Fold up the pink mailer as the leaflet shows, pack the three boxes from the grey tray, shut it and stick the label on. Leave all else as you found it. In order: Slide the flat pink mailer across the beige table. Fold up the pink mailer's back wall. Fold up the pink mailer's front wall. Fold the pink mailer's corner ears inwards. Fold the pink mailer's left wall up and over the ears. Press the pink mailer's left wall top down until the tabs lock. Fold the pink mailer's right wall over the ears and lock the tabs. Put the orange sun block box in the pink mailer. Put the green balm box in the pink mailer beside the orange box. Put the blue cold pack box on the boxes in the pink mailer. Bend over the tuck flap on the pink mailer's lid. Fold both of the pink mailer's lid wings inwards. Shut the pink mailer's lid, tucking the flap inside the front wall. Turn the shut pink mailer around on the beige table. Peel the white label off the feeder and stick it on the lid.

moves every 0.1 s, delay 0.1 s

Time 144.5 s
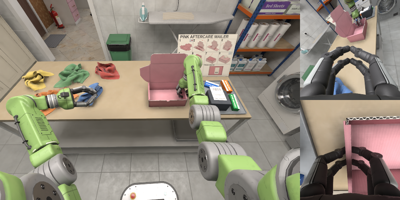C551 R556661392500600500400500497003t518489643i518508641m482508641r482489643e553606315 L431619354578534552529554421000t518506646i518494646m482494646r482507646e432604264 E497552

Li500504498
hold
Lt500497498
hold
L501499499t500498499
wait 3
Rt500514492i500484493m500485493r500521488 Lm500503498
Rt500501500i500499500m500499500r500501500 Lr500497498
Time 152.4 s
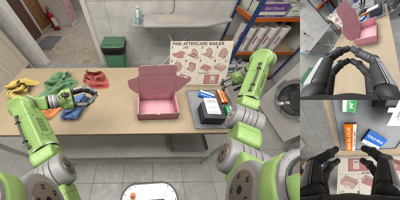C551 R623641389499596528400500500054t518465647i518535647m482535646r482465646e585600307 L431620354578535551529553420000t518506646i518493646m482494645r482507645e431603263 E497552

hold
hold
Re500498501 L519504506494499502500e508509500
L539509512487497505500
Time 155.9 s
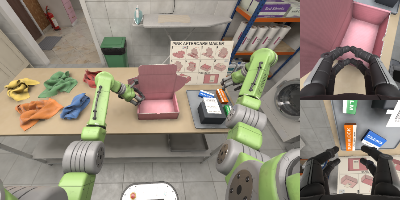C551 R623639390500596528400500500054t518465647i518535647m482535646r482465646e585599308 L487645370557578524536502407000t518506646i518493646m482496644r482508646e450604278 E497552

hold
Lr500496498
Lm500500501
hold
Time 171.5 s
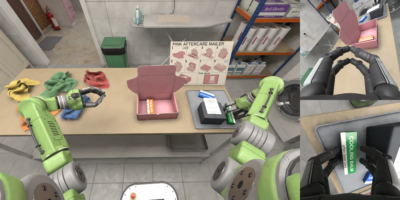C551 R621663354476597503404475514050t518467647i518533647m482533646r482467646e587605292 L440620355577535553530554421000t518506646i518493646m482494646r482507646e436614261 E497552

hold
hold
Rt500503500i500497500m500498500r500503500
Rt500508500i500491500m500492500r500508500
Rt500504499i500494499m500495499r500505499
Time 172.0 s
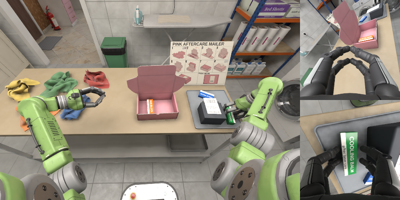C551 R621663354476597503404476514047t518469647i518532647m482532646r482468647e587605293 L440620355577535553530554421000t518506646i518493646m482494646r482507646e436614261 E497552

Rt500515496i500477493m500477494r500522494
Rt501528489i500462482m500461483r500539483
Rt501535482i500454472m500454473r500547472
R499496499t500533484i500457475m500457476r500546474
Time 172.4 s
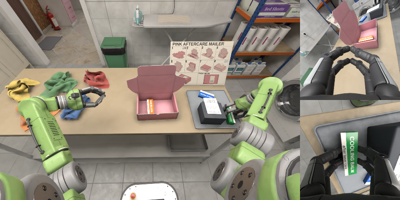C551 R621663354476597503404476514031t518475646i518522645m482523645r482476645e587605292 L440620355577535553530554421000t518506646i518493646m482494646r482507646e436614261 E497552

R499485499t500530486i500459478m500460479r500543477
R499472499t500528487i500461480m500462480r500540479
R499459499t500527488i500463481m500463482r500539480
R495454499i500464482m500464482r500538481
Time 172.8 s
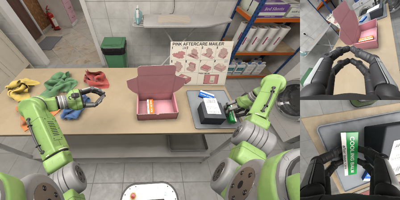C551 R621657354476597504404476514030t518476645i518522645m482522645r482476645e587602292 L440620354577535553529554421000t518506646i518493646m482494646r482507646e436614261 E497552

R480459502500499500500t500526489i500464483m500465483r500537482
R464471504500498500500i500465483
R453485506499497500500
R448494506499497501500t500525489i500465484m500466484
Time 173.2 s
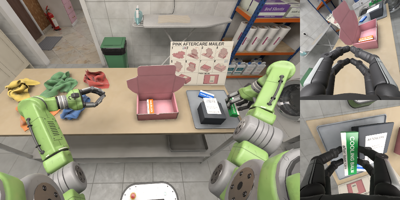C551 R613641355477597504404476512030t518476645i518522645m482522645r482476645e582594292 L440620355577535553529554421000t518506646i518493646m482494646r482507646e436614261 E497552

R446499506499497501500e474505496
R446500507500497501500
R446500507500497501500
R446499507500497501500
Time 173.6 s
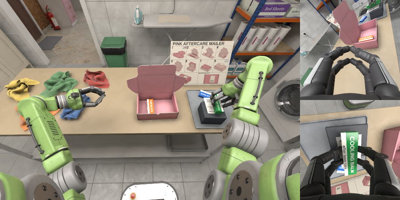C551 R591639358477597503403477508030t518476645i518522645m482522645r482476645e571594289 L440619355577535553530554421000t518506646i518493646m482494646r482507646e436613261 E497552

R446500506499497501500
R446500506500497501500
R446499507500497501500
R447499507500497501500
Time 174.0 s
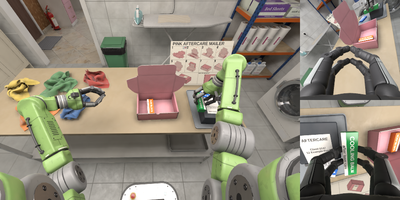C551 R566640362477597501403477504030t518476645i518522645m482522645r482476645e560595288 L440619355577535553530554421000t518506646i518493646m482494646r482507646e437613261 E497552

R447499506500497501500
R447499506500497501500
R447499506500497500500
R447500507500497500500
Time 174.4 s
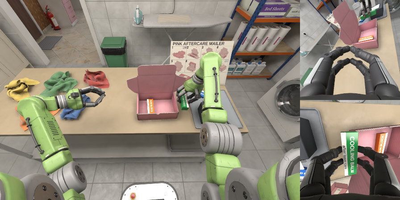C551 R546639365476597500403476500030t518476645i518522645m482522645r482476645e554595289 L440619355577535553530554421000t518506646i518493646m482494646r482507646e437613261 E497552

R449502507500497501500
R453507506501497501500
R466521503501498501500
R480533501
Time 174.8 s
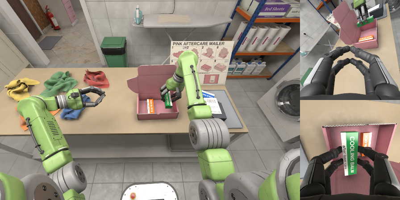C551 R524641368477597499403477496030t518476645i518522645m482522645r482476645e546595293 L440619355577535553530554421000t518506646i518493646m482494646r482507646e437613261 E497552

R492539500
R499538499
R502532499
R503522499
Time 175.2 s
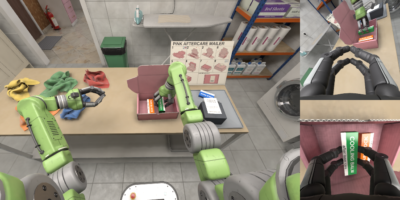C551 R518658368476597498403476495030t518476645i518522645m482522645r482476645e543604293 L440619354577535553530554421000t518506646i518493646m482494646r482507646e437613261 E497552

R502511499 Lm500504499
hold
hold
Ri501466484m501466484r501536482
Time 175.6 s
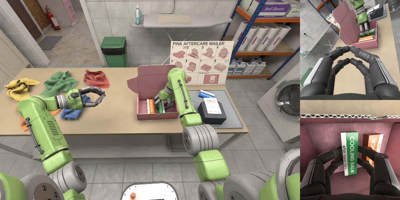C551 R518663368476597499403476495030t518476645i518522645m482522645r482476645e544606292 L440619354578535553530554421000t518506646i518493646m482494646r482507646e437613261 E497552

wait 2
R501500499
hold
R501499499
hold
R501499499
hold
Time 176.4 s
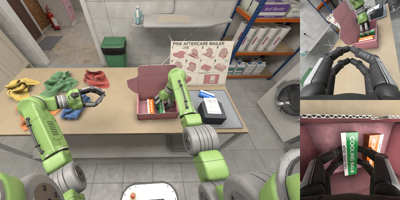C551 R519663368476597499403476495031t518476645i518523645m482523645r482476645e544606292 L440619354578535553530554421000t518506646i518493646m482494646r482507646e437613261 E497552

Rt500513496i500482494m500482494r500520493
Rt500501500i500499500m500499500r500501500
Rt500499500i500501500m500501500r500499500 Lm500503498
Rt500499500i500501500m500501500r500499500
Rt500499500i500501500m500501500r500499500
Rt500498500i500502500m500502500r500498500
Rt500497500i500503500m500503500r500497500
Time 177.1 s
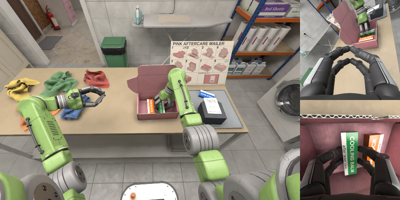C551 R519663368476597499403476495037t518473646i518526646m482526645r482473646e544606292 L440619355578535553530554421000t518506646i518493646m482494645r482507646e437613261 E497552

Ri500502500m500502500r500498500
Rt500500499
Rt500499500i500502500m500502500r500499500
Ri500503501m500503501r500498501
Rt500498501i500503501m500503501
Rt500498501
hold
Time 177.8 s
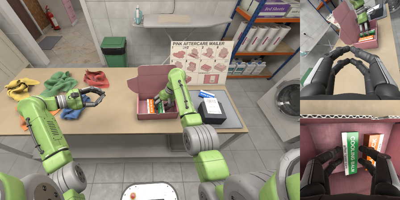C551 R519663368476597499403476495046t518469647i518530646m482531646r482469647e544606292 L440619355578535553530554421000t518506646i518493646m482494645r482507646e437613261 E497552

Ri500501500m500501500r500499500
R501490499t500495500i500506500m500506500r500494500
R501473499t500489500i500511500m500511500r500489500
R501460499t500485500i500516500m500516500r500485500e499487505 Le500499501
R501456499t500483500i500518500m500518500r500483500
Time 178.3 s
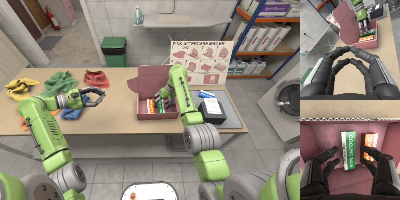C551 R519655368476597499403476495061t518461647i518538647m482538647r482462647e544604292 L440619354578535553530554421000t518506646i518493646m482494645r482507646e437613261 E497552

R510460499500501499500t500483500i500518500m500518500r500482500
R524468498500504498500t500485500i500516500m500516500r500483500
R537479497500507497500
R547489497501509496500r500495499
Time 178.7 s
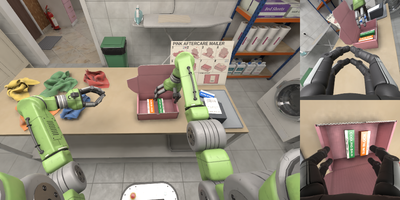C551 R528639368478598502402478500106t518439647i518561647m482561647r482439647e547596292 L440619355578535553530554421000t518506646i518493646m482494645r482507646e437613261 E497552

R551495497501510495500
R552497498501510495500
R552499501501509495500r500499500
R551499505501509494500
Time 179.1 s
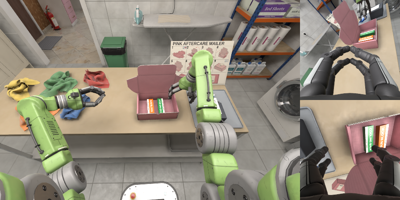C551 R547638368484599505402484513108t518438647i518562647m482562647r482438647e551596290 L440619355578535553530554421000t518506646i518493646m482494645r482507646e437613261 E497552

R550499508501510494500
R550499510502510495500
R549499515502510495500
R546500521502510494500
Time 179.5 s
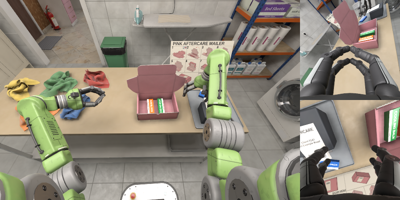C551 R569638372492599509404490526108t518438647i518562647m482562647r482437647e558595293 L440619355577535553530554421000t518506646i518493646m482494645r482507646e437613261 E497552

R543501527502511494500
R540501531502511494500
R538501533502510494500
R537501534503510494500
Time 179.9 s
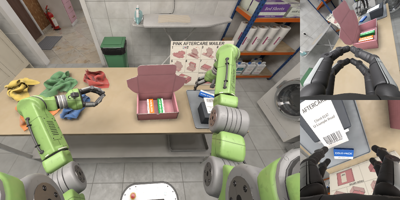C551 R589639386502599510409498542108t518438647i518562647m482562647r482437647e567591307 L440619354577535553530554421000t518506646i518493646m482494645r482507646e437613261 E497552

R529500526503507496500
R514499513 Lm500504499
R502499502502501498500
R498498499
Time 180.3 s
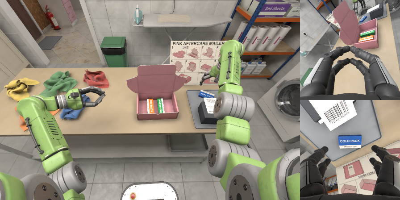C551 R597640393506599511412500548108t518438647i518562647m482562647r482437647e570588312 L440619354577535553530554421000t518506646i518493646m482494646r482507646e436613260 E497552

hold
R499510500 Le500495500
R501530500500499500500
R501543499
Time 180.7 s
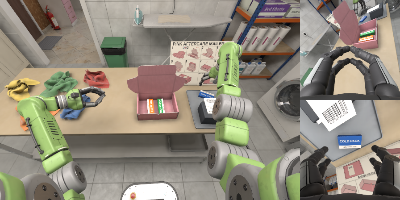C551 R597646393507599512412501548108t518438647i518562647m482562647r482437647e570591312 L440620355577535553530554421000t518506646i518493646m482494646r482507646e437613260 E497552

R501545499
R500537499501499500500
R499527499
R499517498
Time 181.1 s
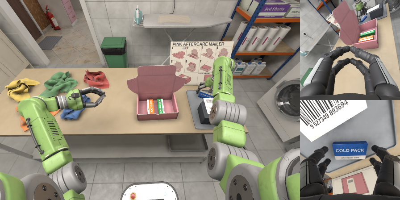C551 R597662393507599512412500547108t518438647i518562647m482562647r482437647e570598312 L440620354577535553530554421000t518506646i518493646m482494646r482507646e437613260 E497552

hold
hold
R500499499
hold
Rt500506500i500495500m500495500r500505500
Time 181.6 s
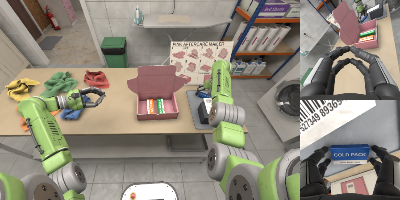C551 R597664393507599512412500547108t518438647i518562647m482562647r482437647e570599312 L440620354577535553530554421000t518506646i518493646m482494646r482507646e437613260 E497552

Rt500510500i500490500m500490500r500511500
Rt500505500i500493501m500493501r500507501
Rt500516501i500476501m500475501r500525501
Rt500499500i500501500m500497500r500503500
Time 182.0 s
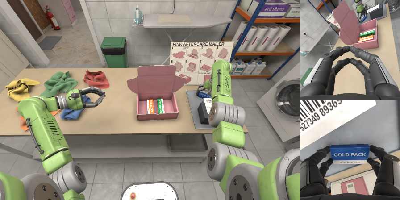C551 R597664393507599512412500547093t518445647i518555647m482554647r482445647e570599311 L440620354577535553530554421000t518506646i518493646m482494646r482507646e437613260 E497552

Rt500502500i500491500m500491500r500509500
Rt500519500i500468497m500468497r500533497
Rt500535496i500447488m500447488r500553488
R500491499t500533496i500450489m500450489r500552489 Lm500503498
R500476499t500526498i500459493m500459493r500544493
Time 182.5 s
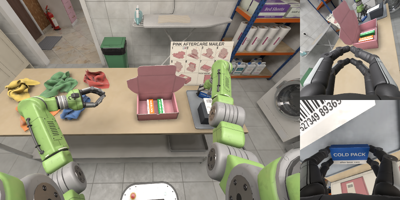C551 R597664393507599512412500547088t518447647i518551647m482551647r482447647e570599311 L440620354577535553530554421000t518506646i518493646m482494646r482507646e437613260 E497552

R499461499t500520499i500467496m500467496r500536496
R498451497t500514500i500475498m500475498r500528498 Lm500503499
R490453490500498500500t500510501i500482500m500482500r500521500
R477464479500495500500t500506500i500486500m500486500r500516500
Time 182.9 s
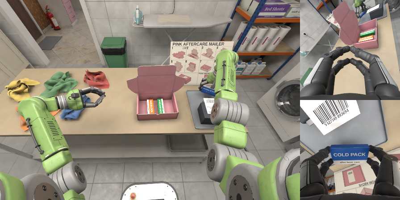C551 R597647392507599513412500547089t518447647i518552647m482552647r482447647e570594311 L440620354577535553530554421000t518506646i518493646m482494645r482507646e437613260 E497552

R465478469499493500500t500504500i500490500m500489500r500513500
R458488463499491501500i500491500m500490500r500513500
R455495463499490501500t500506501i500490501r500514501
R452498467499490501500t500507501i500488501m500488501r500516501
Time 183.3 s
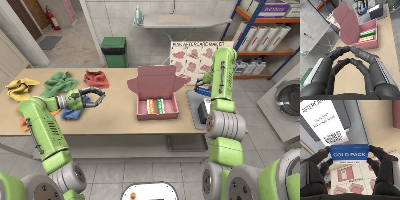C551 R580639378506599514406500535091t518445647i518552647m482552647r482446647e560597296 L440620354578535553529554421000t518506646i518493646m482494646r482507646e437613260 E497552

R449499474498490500500t500508500i500486500m500486500r500517500
R446500481498490500500t500510501i500482500m500482500r500521500
R443500486499490501500t500512500i500479499m500479499r500524499 Lm500504499
R442500490499491501500
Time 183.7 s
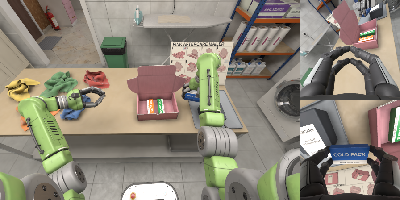C551 R560639370505599514403501523090t518446647i518552647m482552647r482446647e553599288 L440620355578535553530554421000t518506646i518493646m482494646r482507646e437613261 E497552

R442501492499491501500i500480499r500523499
R442501496499490501500t500511501i500481500m500481500r500522500
R442501498499490501500t500510501i500482500m500482500r500520500
R443502500500490501500t500509501i500484500m500483500r500519500
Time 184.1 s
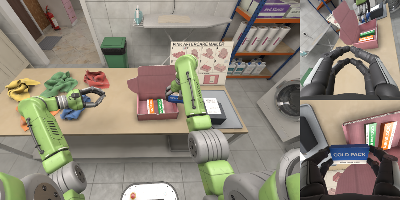C551 R536639368502599514400501509090t518446647i518552647m482552647r482446647e546599285 L440620355577535553530554421000t518506646i518493646m482494646r482507646e437613261 E497552

R445505500500491501500m500484500
R449510500500492501500t500508500i500485500r500518500
R461520499500493501500
R481532499
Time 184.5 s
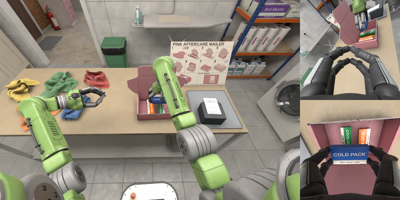C551 R512644368500599513400501496090t518446647i518552647m482552647r482446647e536600288 L440620355577535553530554421000t518506646i518493646m482494646r482507646e437613261 E497552

R495536499
R501530499
R502519499
Re501515499
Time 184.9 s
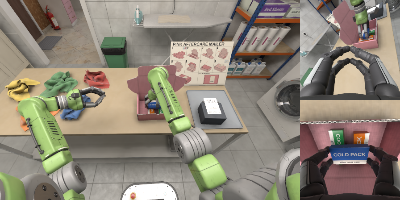C551 R510657368500599513400500495090t518446647i518552647m482552647r482446647e536606287 L440620354577535553530554421000t518506646i518493646m482494646r482507646e437613260 E497552

Ri500486500m500485500e501511500
R501499499501500500500
hold
hold
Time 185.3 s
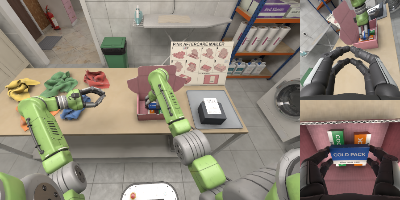C551 R510658368500599514400500495090t518446647i518552647m482552647r482446647e536608287 L440620355578535553530554421000t518506646i518493646m482494646r482507646e437613261 E497552

Rt500504500i500493500m500493500r500509500
Rt500499500i500500501m500500501r500500501 Lm500503498
Ri500501500m500501500r500499500
Rt500498500i500501500m500501500r500499500
Rt500498500i500502500m500502500r500498500
Rt500497500i500502500m500502500r500498500
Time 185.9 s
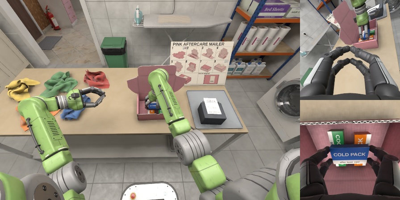C551 R510658368500599514400500495094t518444647i518554647m482554647r482444647e536608287 L440620355578535553530554421000t518506646i518493646m482494645r482507646e437613261 E497552

Rt500495500i500506500m500506500r500494500
Rr500496500
Ri500504499m500505499
Ri500502499
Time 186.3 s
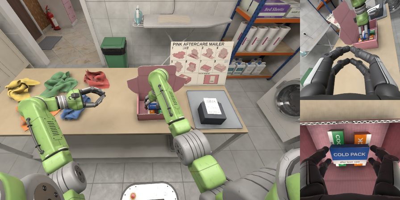C551 R510657368500599514400500495105t518439647i518559647m482559647r482439647e536608287 L440620355578535553530554421000t518506646i518493646m482494645r482507646e437613261 E497552

hold
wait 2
R500483499
R500466499
R501458499
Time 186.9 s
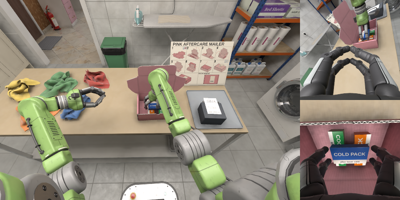C551 R510655368500599514400500495106t518438647i518561647m482561646r482439647e536607287 L440620355578535553530554421000t518506646i518493646m482494645r482507646e437613261 E497552

R501462499
R501476499
hold
hold
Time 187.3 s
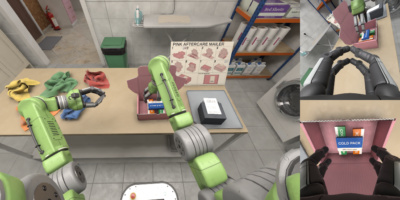C551 R510640368499599515400500495106t518438647i518561647m482561646r482439647e535600289 L440620355578535553530554421000t518506646i518493646m482494645r482507646e437613261 E497552

hold
hold
Re498514507
hold
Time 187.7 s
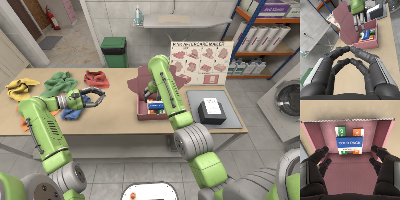C551 R510640368500599514400500495106t518438647i518561647m482561646r482439647e535600289 L440620355578535553530554421000t518506646i518493646m482494645r482507646e437613261 E497552

hold
hold
Re496526511
Re496526511
R501499499
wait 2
B499499500
B492494500
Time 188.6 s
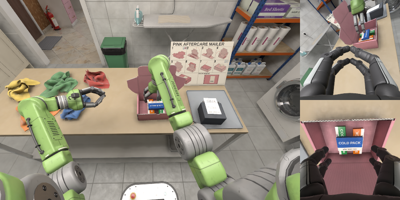C551 R510640368500599514400500495106t518438647i518561647m482561646r482439647e535600289 L440620355578535553530554421000t518506646i518493646m482494645r482507646e437613260 E497552

B480486499
L503497496501500500500 B467477499
B459471499
B456469499
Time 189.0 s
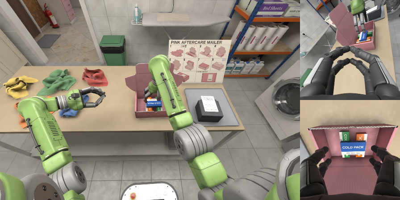C552 R511641366500599514400501495106t518438647i518561647m482561646r482439647e539600284 L441621353578534553530554421000t518506646i518493646m482494645r482507646e441613255 E497552

B458471499
B466476499
B478484500
hold
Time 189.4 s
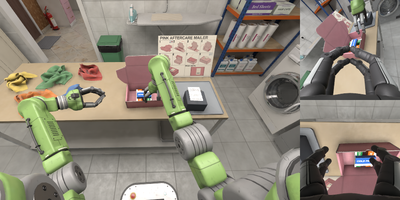C551 R509640369499599515400500495106t518438647i518561647m482561646r482439647e533600292 L439619355577534553530555422000t518506646i518493646m482494645r482507646e435613263 E497552

Lm500504499
hold
hold
hold
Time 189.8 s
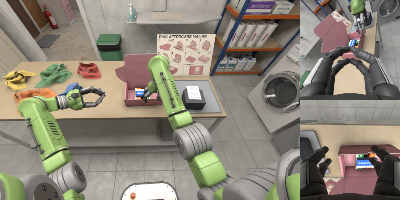C551 R510641368500599514400501495106t518438647i518561647m482561646r482439647e536600288 L440621354578534553530554421000t518506646i518493646m482494646r482507646e438613260 E497552

hold
hold
hold
hold
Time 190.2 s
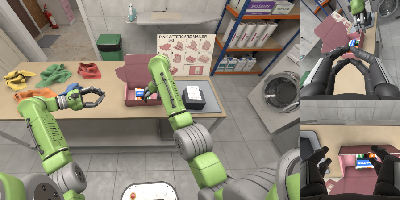C551 R510640368499599514400500495106t518438647i518561647m482561646r482439647e535600290 L440620355578534553530554422000t518506646i518493646m482494646r482507646e437613261 E497552

hold
hold
E504495
E512484
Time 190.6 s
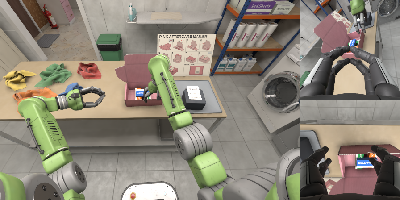C551 R510640368500599514400500495106t518438647i518561647m482561646r482439647e535600289 L440620354578534553530554421000t518506646i518493646m482494646r482507646e437613260 E497552

E517476
E514479
hold
hold
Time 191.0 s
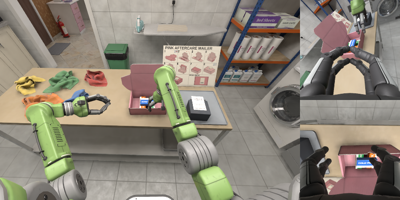C547 R518642366500599514400500500106t518438647i518561647m482561646r482439647e538602286 L447622357581534548525554420000t518506646i518493646m482494646r482507646e439614263 E500547

hold
hold
hold
hold
R507494508503493502500t500504499i500497500m500496500r500501499 L511489516m500503498
